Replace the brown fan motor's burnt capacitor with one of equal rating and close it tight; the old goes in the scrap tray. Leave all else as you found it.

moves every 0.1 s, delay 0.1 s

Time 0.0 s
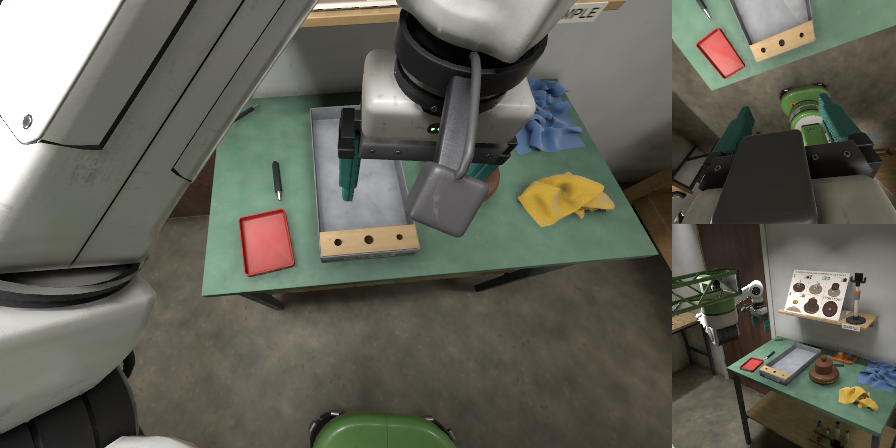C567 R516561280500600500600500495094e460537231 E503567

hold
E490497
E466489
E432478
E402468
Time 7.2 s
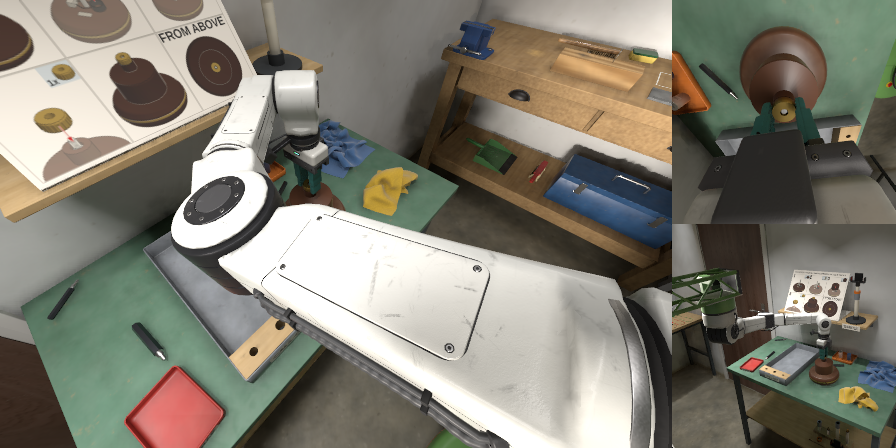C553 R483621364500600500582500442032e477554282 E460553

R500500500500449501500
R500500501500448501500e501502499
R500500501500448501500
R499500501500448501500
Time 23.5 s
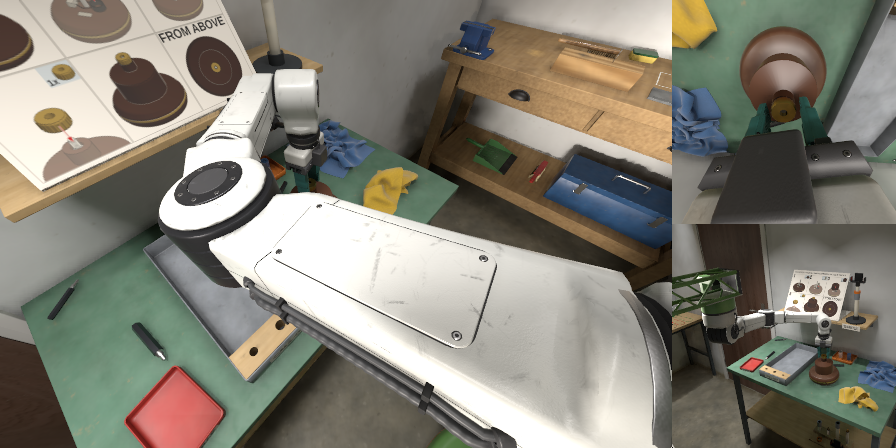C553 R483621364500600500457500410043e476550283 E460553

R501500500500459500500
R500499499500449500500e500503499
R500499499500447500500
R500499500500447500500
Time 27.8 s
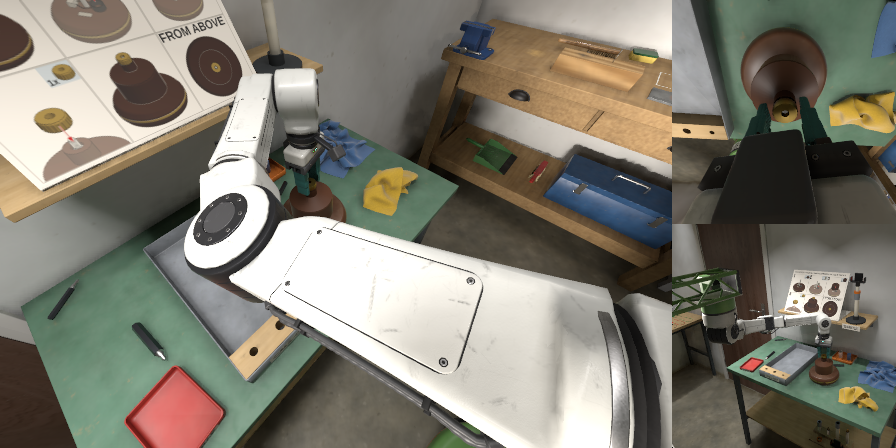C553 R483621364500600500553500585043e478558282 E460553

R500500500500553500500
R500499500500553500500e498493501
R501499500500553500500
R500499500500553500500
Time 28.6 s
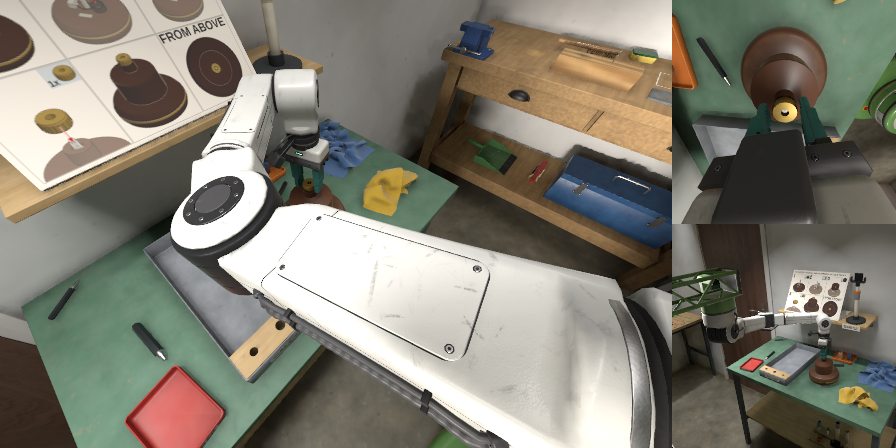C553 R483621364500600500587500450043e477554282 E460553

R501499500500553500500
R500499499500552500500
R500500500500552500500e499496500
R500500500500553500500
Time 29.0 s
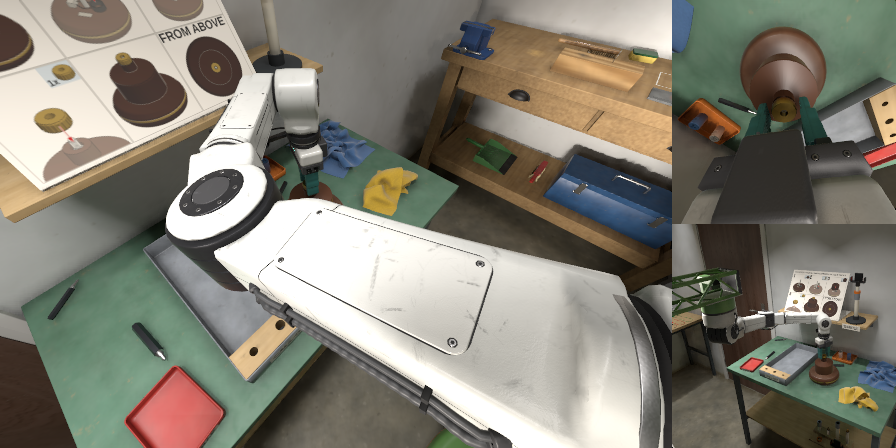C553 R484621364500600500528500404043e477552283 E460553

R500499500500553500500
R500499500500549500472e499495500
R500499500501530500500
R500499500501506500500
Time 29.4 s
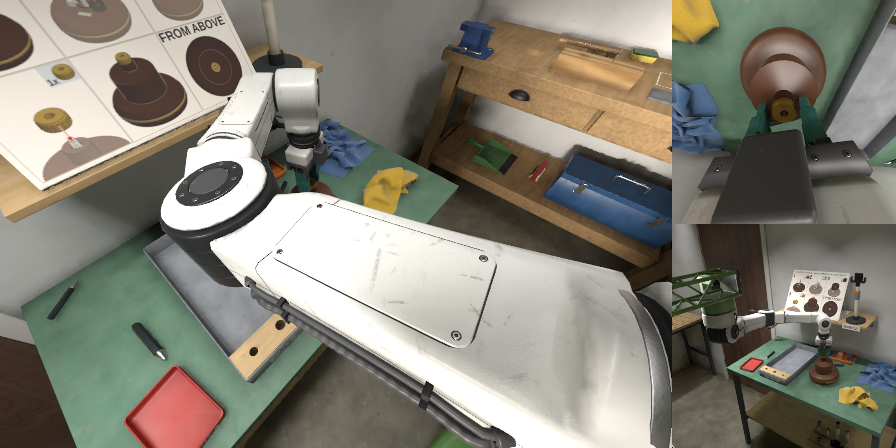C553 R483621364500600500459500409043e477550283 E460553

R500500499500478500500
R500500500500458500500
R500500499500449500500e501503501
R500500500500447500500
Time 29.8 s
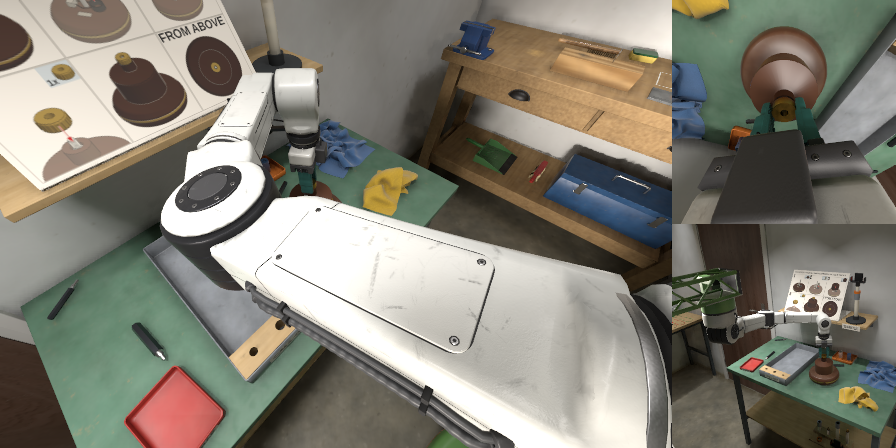C553 R483621364500600500494500400033e477551282 E460553

R500500500500447500500
R500500500500447500500e501503500
R500500500500447500500
R500500500500447500500
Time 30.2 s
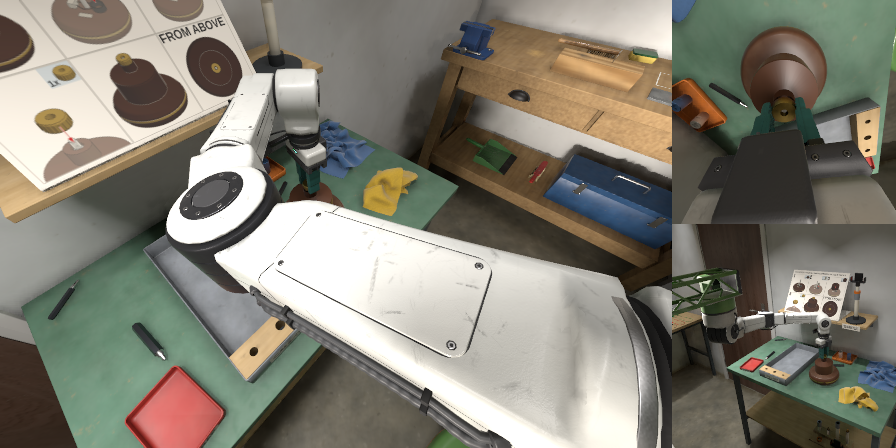C553 R483621364500600500558500418033e477553282 E460553

R500500500500447500500e501504500
R500500500500448500500
R500500500500448500500
R500500500500447500500e501504499
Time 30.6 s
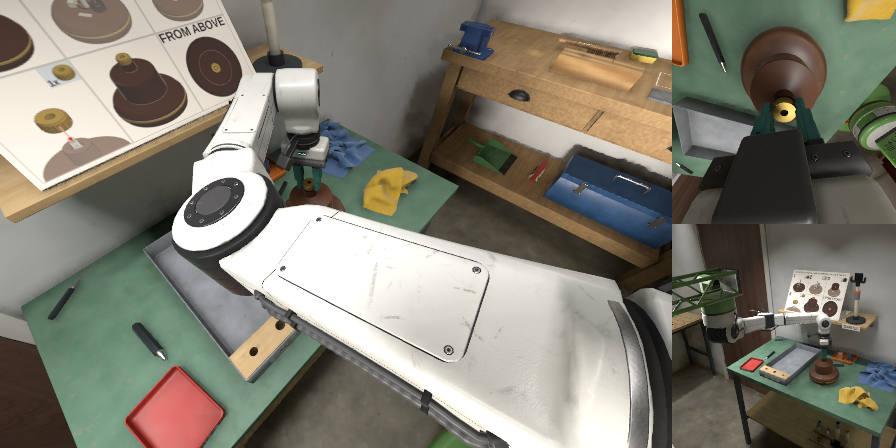C553 R484621364500600500600500490033e477554282 E460553

R500500500500447500500
R499500500500447500500
R499500500501447500500e501505499
R499500500501447500500
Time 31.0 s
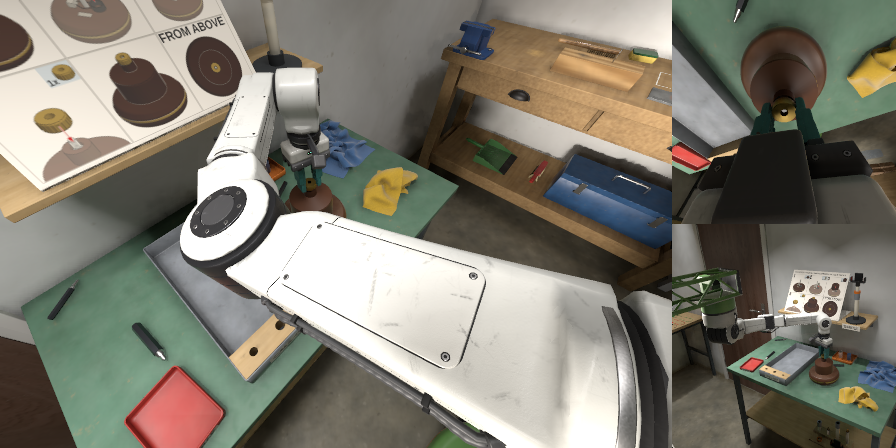C553 R484620364500600500578500562033e478557282 E460553

R499500500500447500500
R499500500500447500500e502507499
R499500500500447500500
R499500500500447500500e501504499
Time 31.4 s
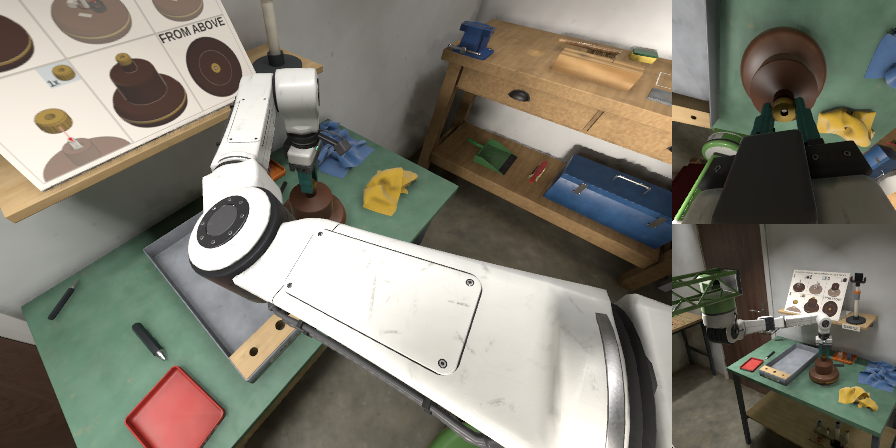C553 R484620364500600500513500599033e479559282 E460553

R499500500500447500500
R499500499500448501500
R499500499500447501500
R499500499500450500500e502506499
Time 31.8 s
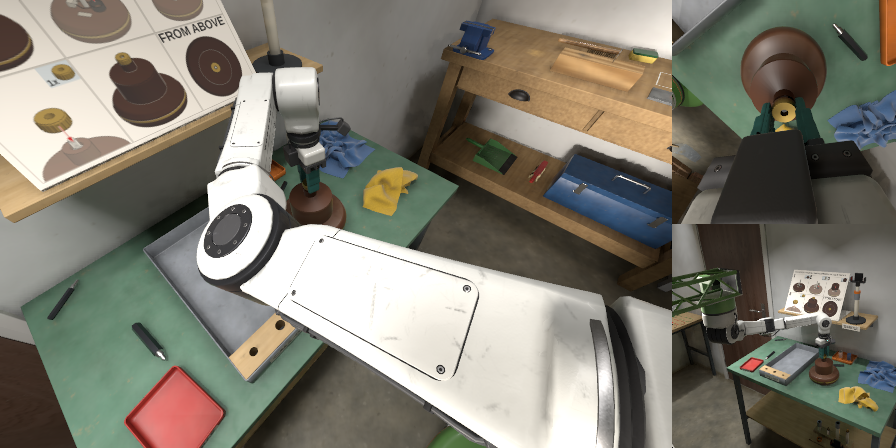C553 R484620364500600500441500581033e480562282 E460553

R499500499500468500500
hold
hold
hold
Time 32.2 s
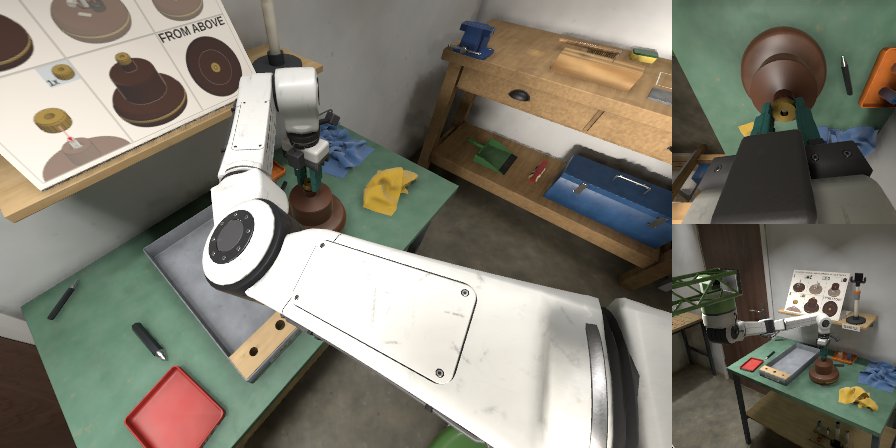C553 R484620365500600500415500553032e480563282 E460553

R499500499500502500514
R499500499500507500511
R499500499500524501500
R499500499500542501500
R499500499500551500500e497493500
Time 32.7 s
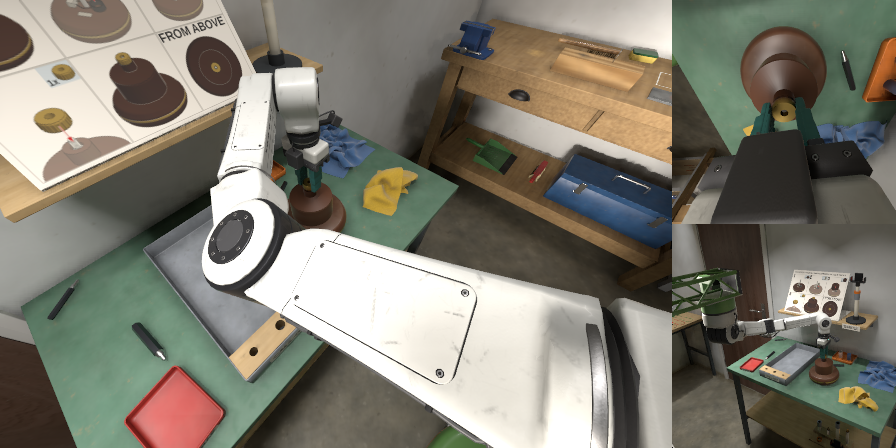C553 R484620364500600500424500565033e480563281 E460553

R499500499500554500500
R499500499500554500500e496490501
R501499500500554500500
R500499500500553501500
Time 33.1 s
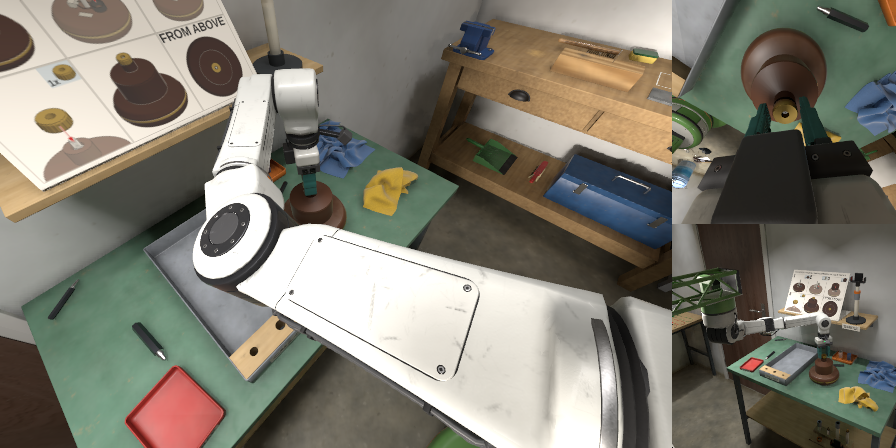C553 R483621364500600500489500599044e479560281 E460553

R501500500500553500500
R500500500500552500500e498493501
R500499500500552500500
R500499500500553500500
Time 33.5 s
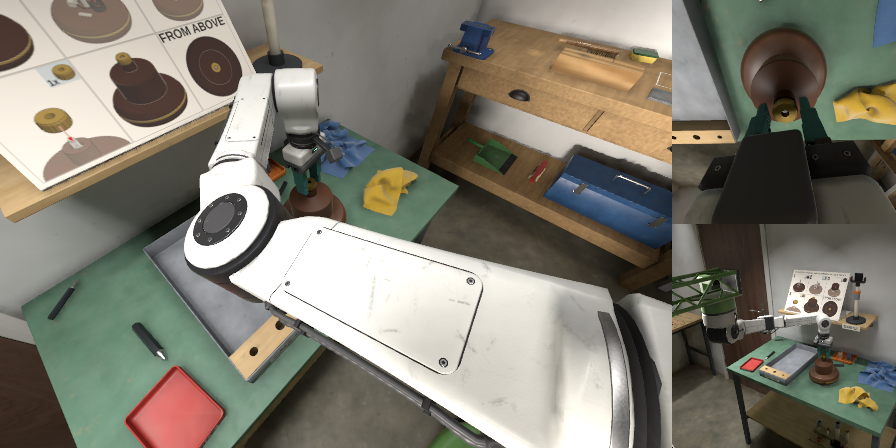C553 R483621364500600500553500585044e478558282 E460553

R501500500500553500500e498494501
R501500500500553500500
R500499500500553500500
R500499500500552500500e499494501
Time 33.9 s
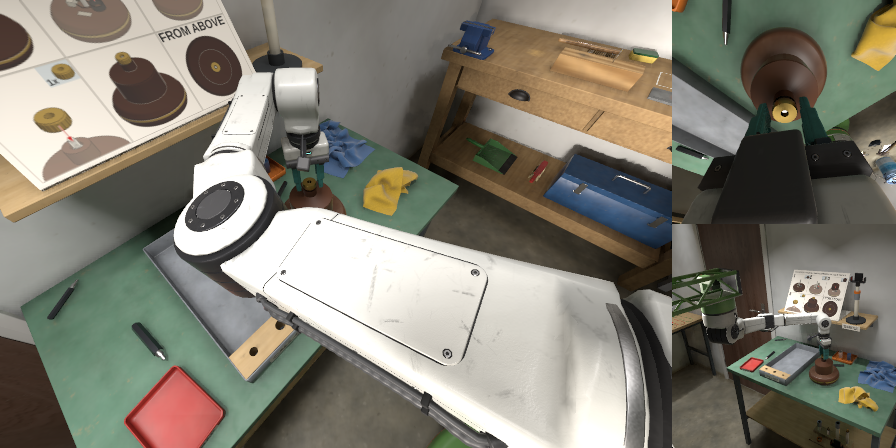C553 R483620364500600500599500515044e477555282 E460553

R500500500500552500500
R500500500500553500500
R500500499500553500500e498494499
R500499500500553500500
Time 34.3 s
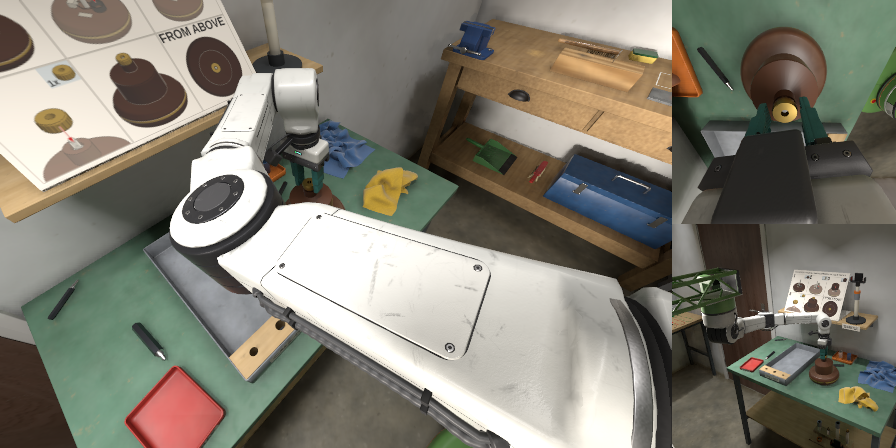C553 R483621364500600500582500442044e477554282 E460553

R500499500500553500500
R501500500500553500500
R500499500501552500500e498495500
R500499500500552500500
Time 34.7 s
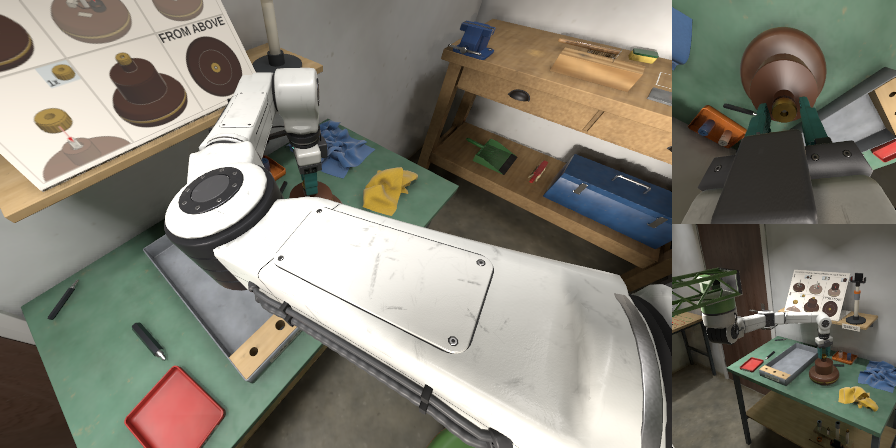C553 R484621364500600500518500402044e477552283 E460553

R500499500500549500472
R501500500500530500500
R500500499500506500500
R500500499500478500500e500500500
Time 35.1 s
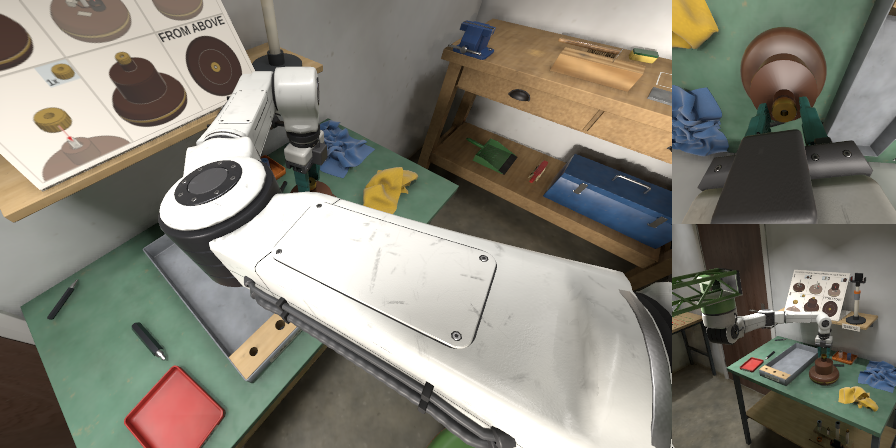C553 R484620364500600500458500409044e477550283 E460553

R500499500500458500500
R500499500500449500500
R500499500500447500500e500502499
R500499500500447500500
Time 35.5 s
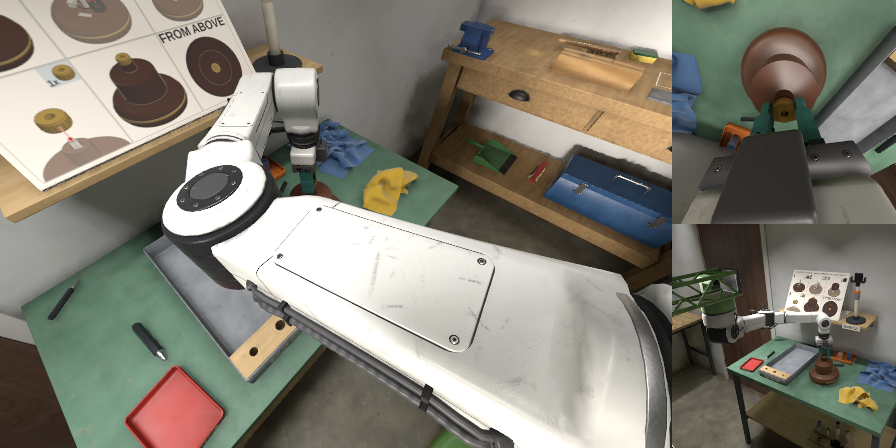C553 R484620364500600500504500400033e477552283 E460553

R500499500500448500500
R500499500500448500500e501504499
R500499500500447500500
R500499500500447500500e501503501
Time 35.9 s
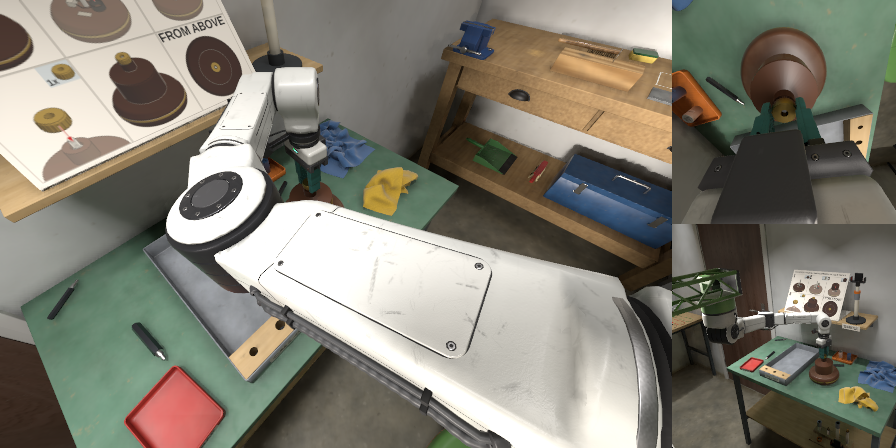C553 R484620364500600500572500430033e477553282 E460553

R500499500500447500500
R500499500500447500500
R500499500500447500500e501503500
R500499500500447500500
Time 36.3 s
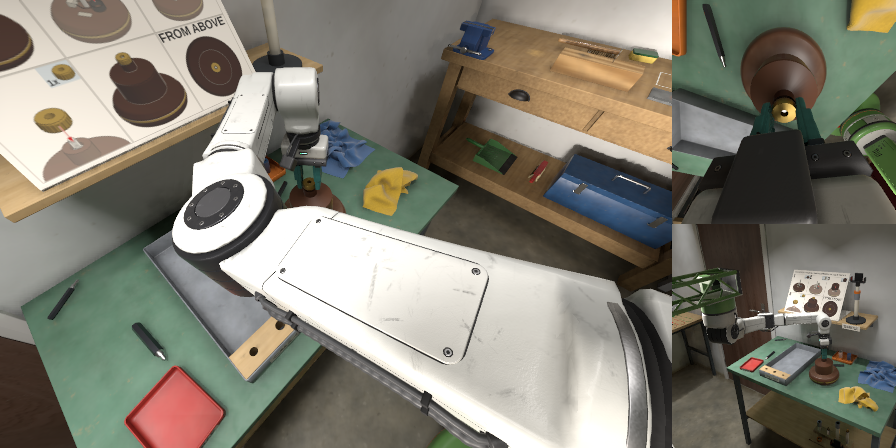C553 R484620364500600500600500500033e478555282 E460553

R500499500500447500500
R499499500500447500500e501504500
R500499500500448500500
R500499500500448500500
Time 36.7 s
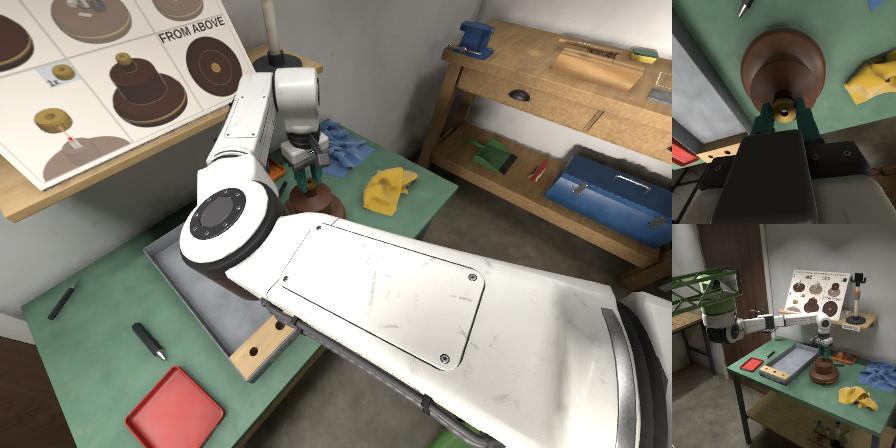C553 R484620364500600500572500570033e478557282 E460553

R500499500500447500500e502505500
R500499500500447500500
R499499499500447500500
R499499499500447500500e501504499
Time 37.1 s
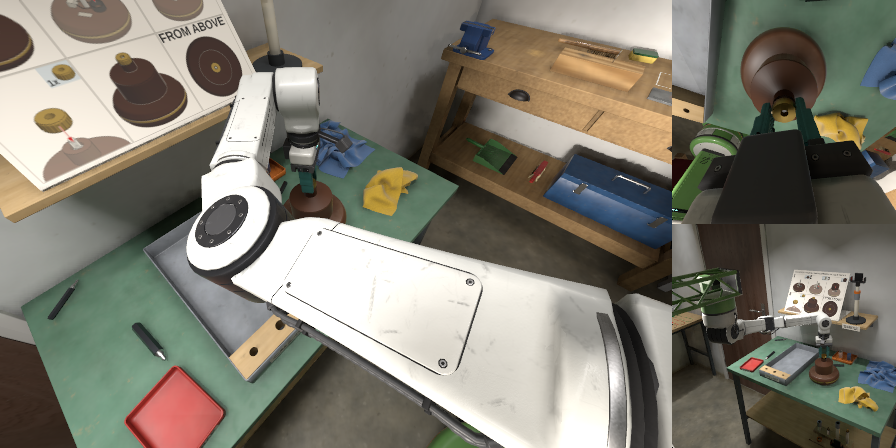C553 R484620364500600500504500600033e479559282 E460553

R500498499500447500500
R500497500500447500500
R500497500500451500500
R500497499500469500500
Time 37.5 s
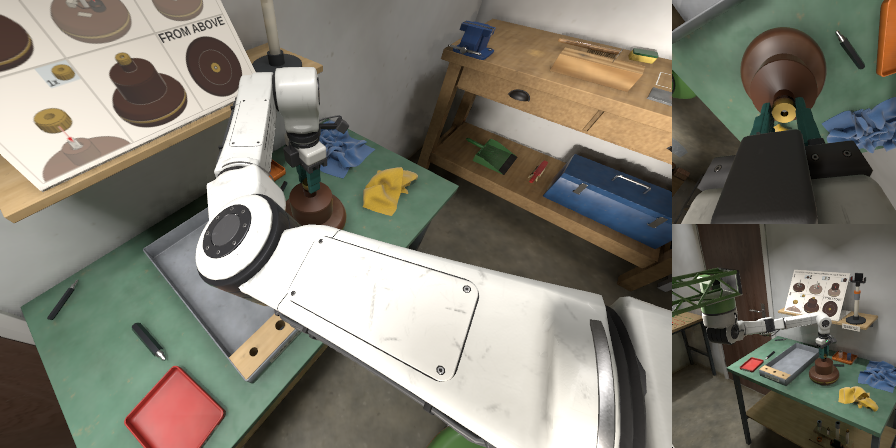C553 R484620364500600500433500574033e480562282 E460553

R499497499500488500500
hold
hold
R500498499500502500514
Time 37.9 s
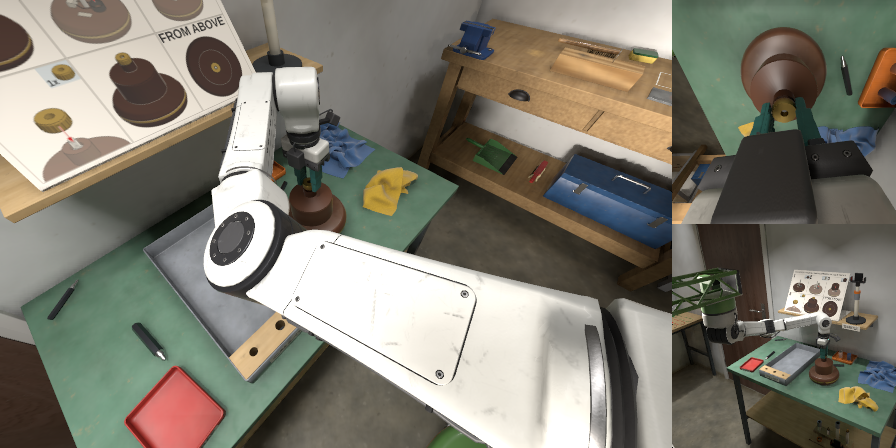C553 R484620364500600500415500553033e481564281 E460553

R500499499500507500510
R500500499500523500500e497494500
R500500499500539500500
R499500499500547500500
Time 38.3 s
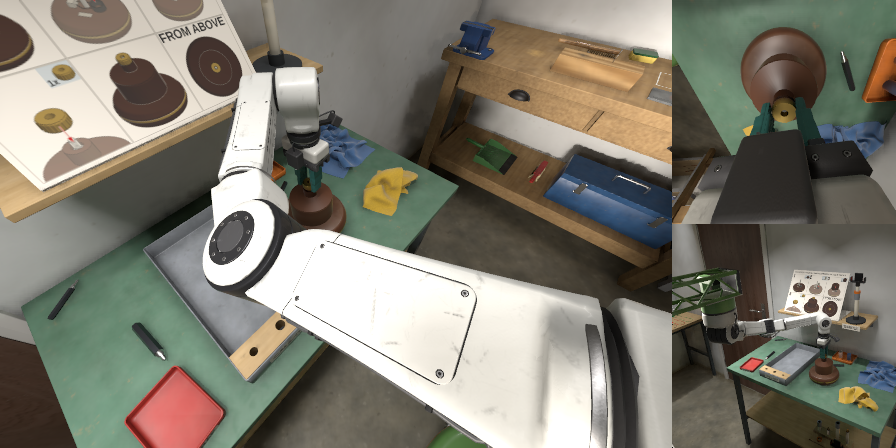C553 R484620364500600500423500564033e480563282 E460553

R500500500500549500500
R500500500500550500500e497492501
R501500500500549500500
R500499500500549500500
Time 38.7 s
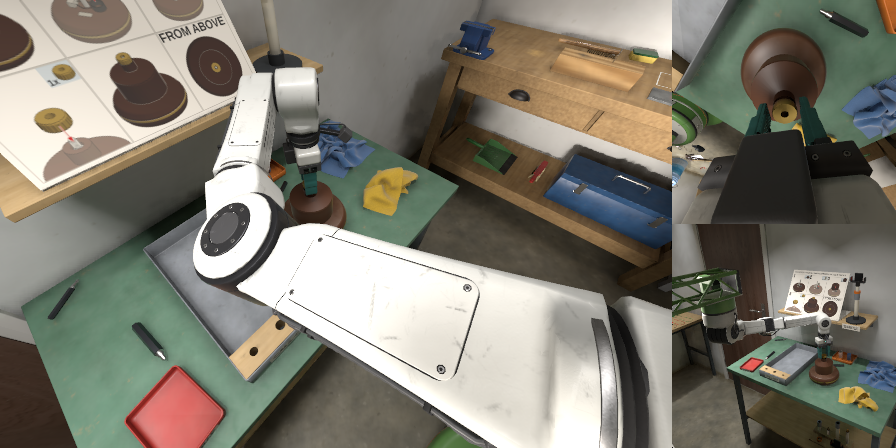C553 R483620364500600500474500596043e479560281 E460553

R501500500500546500472e498493501
R500500500500528500500
R500499500500505500500
R501499499500479500500
